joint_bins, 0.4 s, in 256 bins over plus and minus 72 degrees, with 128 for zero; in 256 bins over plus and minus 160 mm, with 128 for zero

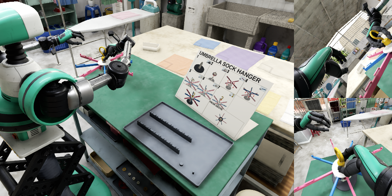R joints 89 4 -72 45 119 -67 -8, 559 140 1006, -54 40 -74, 59 81 1, 21, tips 15 28 124, 24 64 125, 6 64 125, -10 40 64, -21 39 58. L joints 152 109 -146 120 154 -4 -94, 542 334 1073, 83 -18 -52, -42 41 -81, 18, tips 15 -30 125, 24 -63 125, 6 -63 125, -10 -40 66, -21 -39 60. Torso joints 237. Base. Camera -176 -811 1578, 61 50 -61, 63 -77 0

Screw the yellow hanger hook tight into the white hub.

129 149 116 170 108 161 178 15 128 130 128 128 127 128 128 127 128 128 128 126 128 128 126 128 128 128 128 128 128 128 47 128 128 128 128 128 128 128 128 128 128 128 128 128 128 128 128 128 128 128
